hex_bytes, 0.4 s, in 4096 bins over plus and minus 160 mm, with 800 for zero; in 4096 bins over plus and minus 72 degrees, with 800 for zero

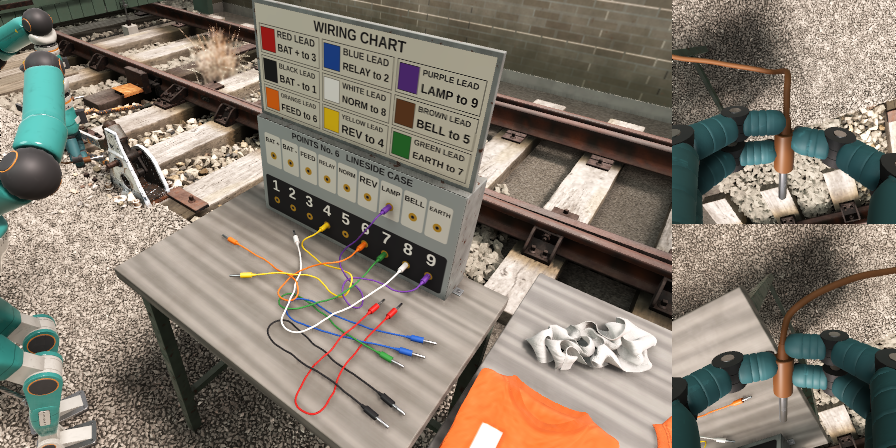R -615 590 984, 0 100 0, -48 0 87, 5, tips 0 -12 127, 12 8 130, -12 11 131. L -821 595 1354, -1 100 0, -49 0 87, 4, tips 0 12 128, 12 -7 129, -12 -11 131. Base. Camera 1705, 1 62 79, 100 -1 0

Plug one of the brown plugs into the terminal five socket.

800800800800800800FFF800800800800800800800800800800800800800800800FFF8008008008008008008008008007395008AB
